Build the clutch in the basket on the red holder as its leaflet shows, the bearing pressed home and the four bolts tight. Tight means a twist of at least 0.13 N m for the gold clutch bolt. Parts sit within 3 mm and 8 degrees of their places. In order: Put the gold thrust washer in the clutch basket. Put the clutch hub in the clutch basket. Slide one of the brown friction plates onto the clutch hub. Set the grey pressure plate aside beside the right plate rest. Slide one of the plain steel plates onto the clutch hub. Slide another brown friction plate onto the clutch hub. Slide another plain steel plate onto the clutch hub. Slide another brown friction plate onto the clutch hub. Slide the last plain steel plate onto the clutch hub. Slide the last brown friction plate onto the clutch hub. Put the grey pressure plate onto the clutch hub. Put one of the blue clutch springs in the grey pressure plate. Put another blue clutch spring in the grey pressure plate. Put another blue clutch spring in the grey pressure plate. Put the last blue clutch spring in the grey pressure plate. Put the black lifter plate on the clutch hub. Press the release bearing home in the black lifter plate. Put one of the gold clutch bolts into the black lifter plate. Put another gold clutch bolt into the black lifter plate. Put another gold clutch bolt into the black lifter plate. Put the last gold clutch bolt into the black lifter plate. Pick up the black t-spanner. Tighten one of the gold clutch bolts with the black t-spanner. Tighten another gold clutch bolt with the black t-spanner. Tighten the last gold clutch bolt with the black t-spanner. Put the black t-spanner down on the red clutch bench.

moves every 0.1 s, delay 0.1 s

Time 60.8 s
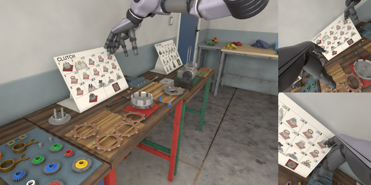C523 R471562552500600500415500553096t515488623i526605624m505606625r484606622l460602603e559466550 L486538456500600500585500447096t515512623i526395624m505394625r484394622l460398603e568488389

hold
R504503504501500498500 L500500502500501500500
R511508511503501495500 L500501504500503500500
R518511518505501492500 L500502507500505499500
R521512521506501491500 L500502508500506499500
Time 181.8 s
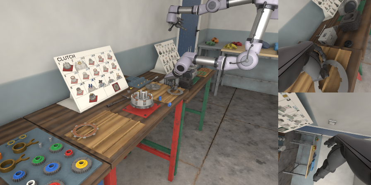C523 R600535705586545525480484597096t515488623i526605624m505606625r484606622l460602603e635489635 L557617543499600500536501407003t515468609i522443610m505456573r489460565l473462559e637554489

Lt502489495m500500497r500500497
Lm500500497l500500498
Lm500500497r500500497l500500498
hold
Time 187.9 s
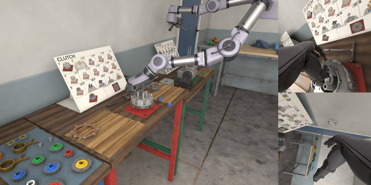C523 R600535705586545525480484597096t515488623i526605624m505606625r484606622l460602603e635489635 L496602482490600500599510505006t515469609i522442610m505455563r488457556l472459550e604538476

Lt500507500i501494499m500502507r500501505l501503505
Lt500505500m500501507r500501505l501502506
Lt500501500m500500506r500501505l500501505
Lt500498500r500501504l500500504
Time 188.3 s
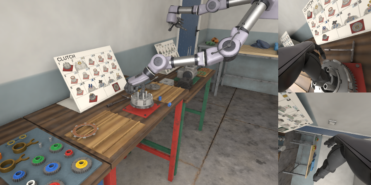C523 R600535705586545525480484597096t515488623i526605624m505606625r484606622l460602603e635489635 L496602482490600500599510505016t515477609i523435609m505457570r488458561l473462555e604538476

Lt500497500r500501504
Lr500501502
Lm500500501
L500495500t500499500
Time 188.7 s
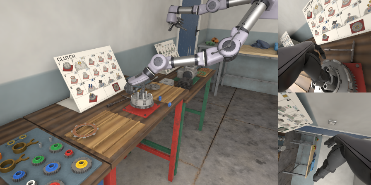C523 R600535705586545525480484597096t515488623i526605624m505606625r484606622l460602603e635489635 L496602482490600500599510505015t515475609i523435609m505457574r489460566l473462559e604538476

L500486500
L500477500t500499500
L500474500t500498500
L500474500
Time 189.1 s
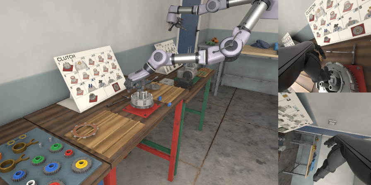C523 R600535705586545525480484597096t515488623i526605624m505606625r484606622l460602603e635489635 L496595482490599500599510505014t515474609i523435609m505457574r489460566l473462559e605538473

L500476500
L500482500
L500492500
hold
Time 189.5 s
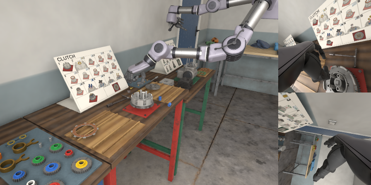C523 R600535705586545525480484597096t515488623i526605624m505606625r484606622l460602603e635489635 L496586482490599500599510505012t515473609i523435609m505457574r489460566l473462559e605536468

hold
hold
B501503500
B503509500
B506518500
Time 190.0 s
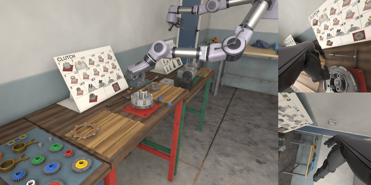C523 R600535705586545525480484597096t515488623i526605624m505606625r484606622l460602603e634489635 L495586482490600501599510505012t515473609i523435609m505457574r489460566l473462559e605536467

B510529500
B513538500
B515545500
B517551500
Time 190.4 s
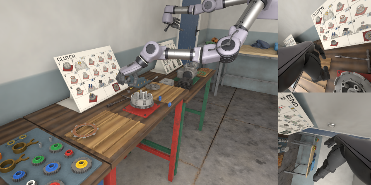C523 R589535696586545525480484597096t515488623i526605624m505606625r484606622l460602603e625489627 L484586473490600500599510505012t515473609i523435609m505457574r489460566l473462559e596536460

B520557499
B521562499
B521563500
B522564500
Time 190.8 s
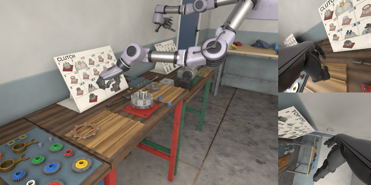C523 R568535679586545525480484597096t515488623i526605624m505606625r484606622l460602603e605489611 L463586456490600500599510504012t515473609i523435609m505457574r489460566l473462559e576536444

B522562500
B521561500
B519558500
B518552499
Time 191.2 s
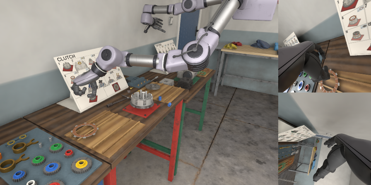C523 R546535661586545525480484597096t515488623i526605624m505606625r484606622l460602603e583489593 L441586438490600500599510504012t515473609i523435609m505457574r489460566l473462559e553536426

B516546499
B513538500
B510530500
B507521500
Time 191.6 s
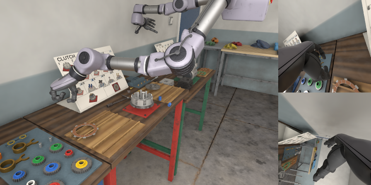C523 R530535649586545525480484597096t515488623i526605624m505606625r484606622l460602603e566489579 L425586425490600500599510504012t515473609i523435609m505457574r489460566l473462559e536536412

B504511500
hold
hold
hold
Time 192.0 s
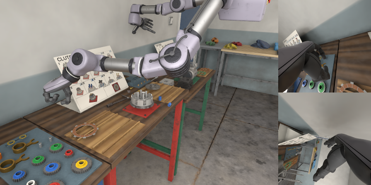C523 R527535646586545525480484597096t515488623i526605624m505606625r484606622l460602603e561490575 L422586423490600501599510504012t515473609i523435609m505457574r489460566l473462559e531536408

hold
hold
hold
L506508501500502499500
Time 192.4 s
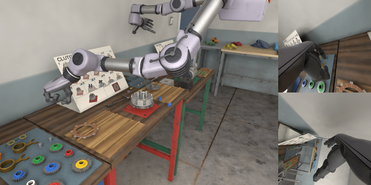C523 R527535646586545525480484597096t515488623i526605624m505606625r484606622l460602603e561489575 L422586423490600500599510504012t515473609i523435609m505457574r489460566l473462559e531536408

L512518503500504497500
L518528505500506495500
L522534506500508495500
L522538505500508495500
